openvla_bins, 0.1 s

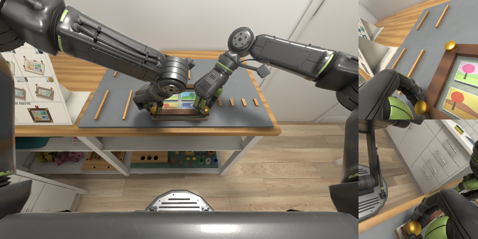R 99 -42 502, 1 60 80, -83 45 -33, 19, tips 14 29 124, 23 63 125, 6 64 125, -10 42 56, -22 42 51. L -93 -39 503, -1 59 81, 83 46 -33, 19, tips 15 -30 124, 24 -63 126, 6 -63 125, -10 -43 56, -22 -42 51. Base. Head 0 54. Camera 455, 0 -59 -81

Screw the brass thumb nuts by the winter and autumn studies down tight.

128 128 128 130 136 139 11 128 128 128 128 128 128 128 128 128 128 128 128 128 128 128 128 128 128 128 140 141 10 128 128 128 128 128 128 128 128 128 128 128 128 128 128 128 128 128 128 128 128
